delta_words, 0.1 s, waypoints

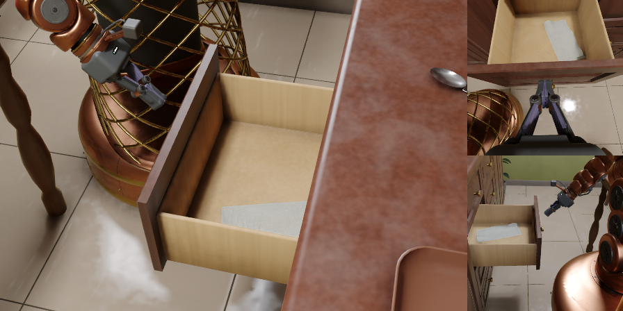R -170 744 824, 66 73 -18, -26 0 -97, 0. Camera 1419, -3 74 68, 100 5 0

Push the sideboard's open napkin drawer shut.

R right 5 down 22 near 1 tipnear 1 tipright 6 open 1
